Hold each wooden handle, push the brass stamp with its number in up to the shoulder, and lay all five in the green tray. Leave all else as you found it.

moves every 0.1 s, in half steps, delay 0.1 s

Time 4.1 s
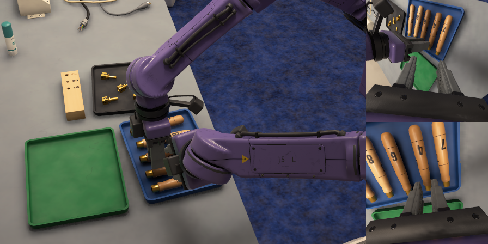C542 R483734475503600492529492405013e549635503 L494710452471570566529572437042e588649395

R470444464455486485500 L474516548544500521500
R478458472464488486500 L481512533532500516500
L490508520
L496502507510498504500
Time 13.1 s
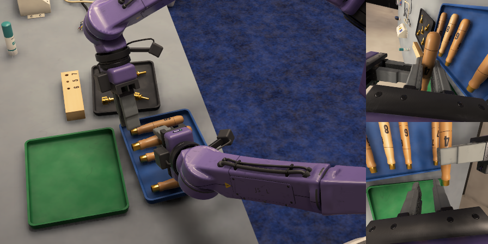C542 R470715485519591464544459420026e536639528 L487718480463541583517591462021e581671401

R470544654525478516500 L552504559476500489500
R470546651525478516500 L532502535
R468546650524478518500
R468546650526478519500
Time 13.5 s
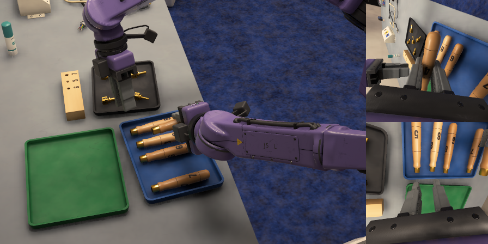C542 R466722508515596478555473421026e535640533 L496719491465555576523584450021e581659407

R468544650526480519500
R470544651523480520500 L502500501
R473540639521482518500
R476536620518484516500
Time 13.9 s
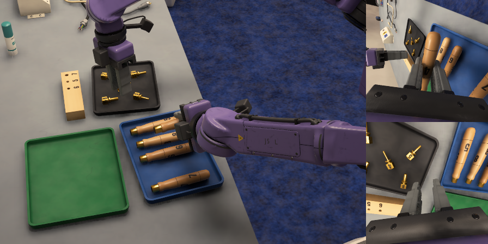C542 R461729531508599491566488426026e534642539 L497719491466556576523583449021e581658407

R483526586513488513500
R489516550509492508500
R495506523
hold
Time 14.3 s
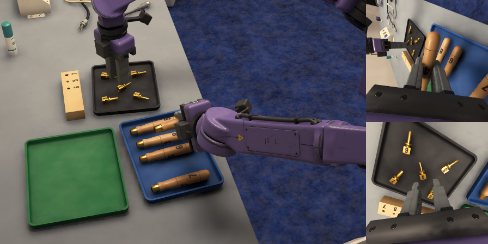C542 R458734547501600499571498430026e534644543 L497719491466556576523583449021e581658407

hold
hold
R500510500
R500522500
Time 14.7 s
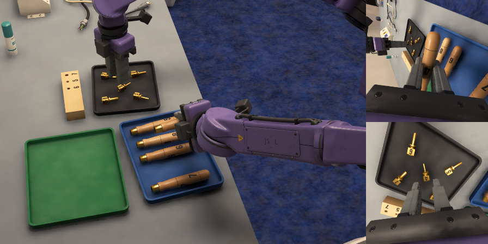C542 R457734548500600500572500431026e534644543 L497719491466556576523583449021e581658407

R500540500
R499550502
R501552503
R501544503
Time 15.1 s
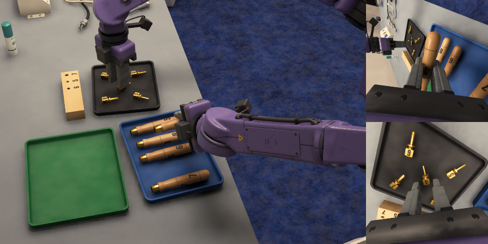C542 R457740548500600500572500431026e532646543 L497719491466556576523583449021e581658407

R502530501
hold
hold
hold
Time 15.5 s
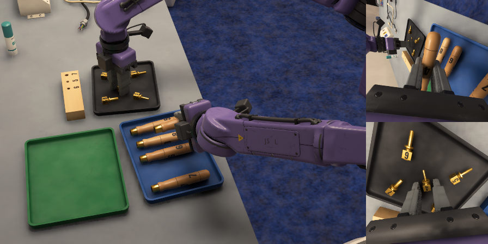C542 R457744548500600500572500431026e531649543 L497719491466556576523583449021e581658407

R500500500
R500500500500502500474
hold
hold
